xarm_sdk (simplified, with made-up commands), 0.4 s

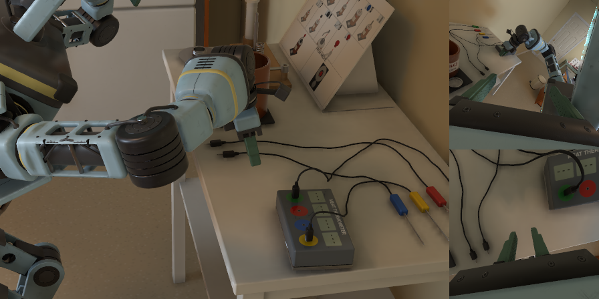R 560 -249 85, 23 -4 -97, -13 -99 1, 30. L 342 116 309, 21 -93 -31, -87 -32 38, 110. Camera 140 -1437 864, 25 82 -52, 96 -27 3
right.set_servo_cartesian([559.8, -248.6, 84.8, 179.5, -13.8, -7.6])
right.set_gripper_position(230)
left.set_servo_cartesian([341.7, 115.6, 309.2, 129.5, -60.6, -23.1])
left.set_gripper_position(850)

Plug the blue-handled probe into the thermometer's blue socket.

right.set_servo_cartesian([557.3, -197.6, 74.7, 179.4, 3.4, -7.1])
left.set_servo_cartesian([341.6, 115.7, 309.1, 129.5, -60.6, -23.1])
